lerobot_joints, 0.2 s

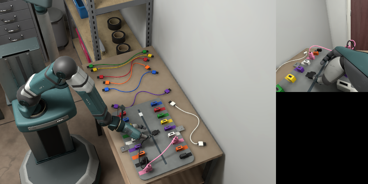R joints -55 38 124 -46 66, 370 505 62, -10 81 -58, 99 14 3, 24, tips 15 20 124, 15 75 125, 6 44 74. Torso joints 563. Base. Camera 1180 126 1434, -60 24 -76, 38 93 0
{"j1.pos": -54.8, "j2.pos": 37.5, "j3.pos": 124.4, "j4.pos": -45.8, "j5.pos": 65.5, "grip.pos": 25, "thumb_x.pos": 15.4, "thumb_y.pos": 19.8, "thumb_z.pos": 124.1, "index_x.pos": 15.4, "index_y.pos": 74.5, "index_z.pos": 125.2, "middle_x.pos": 6.2, "middle_y.pos": 43.6, "middle_z.pos": 74.4, "t1.pos": 563.0, "forward.pos": 0.0, "left.pos": 0.0, "turn_left.pos": 0.0}

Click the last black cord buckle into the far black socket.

{"j1.pos": -54.5, "j2.pos": 39.8, "j3.pos": 123.8, "j4.pos": -47.5, "j5.pos": 68.2, "grip.pos": 25, "thumb_x.pos": 15.5, "thumb_y.pos": 19.9, "thumb_z.pos": 124.1, "index_x.pos": 15.0, "index_y.pos": 74.7, "index_z.pos": 125.6, "middle_x.pos": 5.7, "middle_y.pos": 43.2, "middle_z.pos": 73.8, "t1.pos": 563.1, "forward.pos": 0.1, "left.pos": 0.0, "turn_left.pos": 0.0}
